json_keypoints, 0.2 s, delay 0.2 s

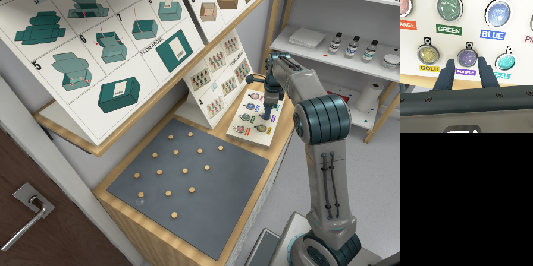R 414 -361 52, 0 0 -100, 37 -93 0, 37. Base. Camera 219 368 763, 38 -53 -76, -83 -56 -4
{"arm": {"points": [414.6, -361.5, 171.6, 403.9, -334.6, 51.7, 425.0, -387.6, 51.5]}, "base": [0.0, 0.0, 0.000]}

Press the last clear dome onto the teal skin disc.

{"arm": {"points": [439.8, -285.9, 178.2, 432.1, -258.0, 58.3, 447.2, -313.0, 58.1]}, "base": [0.0, 0.1, 0.000]}
